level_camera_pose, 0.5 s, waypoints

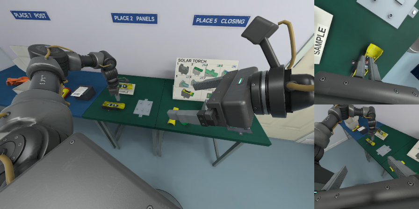R 72 176 193, -63 57 53, 62 -4 78, 110. L -282 539 595, 0 100 0, 10 0 -99, 10. Camera 1424, 0 71 70, 100 0 0
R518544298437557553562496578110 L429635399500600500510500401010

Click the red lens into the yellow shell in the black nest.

L405639399500600500484499401000
